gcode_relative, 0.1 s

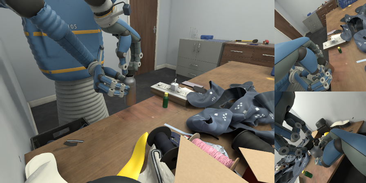R 620 50 140, 77 55 -32, 58 -82 0, 49, tips 28 32 198, 41 108 200, 11 106 199, -19 69 90. L 631 64 236, -1 1 -100, 35 -94 -1, 40, tips 26 -39 198, 42 -104 200, 12 -105 200, -18 -69 89. Camera 1138 -319 429, -68 58 -45, 65 76 -1

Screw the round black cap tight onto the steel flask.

T1 G91 G1 X0.0 Y0.0 Z0.0 A0.0 B0.0 C0.0 S34.1
T1 M100 (thumb) -1.6 0.0 -0.8
T1 M100 (middle) 0.9 0.7 -0.2
T2 G91 G1 X1.9 Y-0.6 Z-0.7 A0.3 B0.9 C0.0 S24.9
